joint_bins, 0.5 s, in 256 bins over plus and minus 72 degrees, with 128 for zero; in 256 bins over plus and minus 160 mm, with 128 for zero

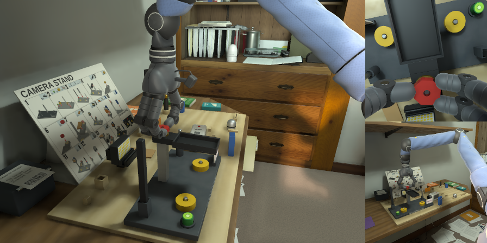R joints -14 128 21 111 -78 33 101, 613 -542 175, 2 -2 -100, 90 44 1, 22, tips 0 -25 158, 15 20 159, -15 21 160. Torso joints 413. Base. Camera 913 -4 461, -51 -77 -39, -83 56 0

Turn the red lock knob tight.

126 129 129 127 126 129 209 13 128 128 128 128 128 128 128 128 128 127 128 128 128
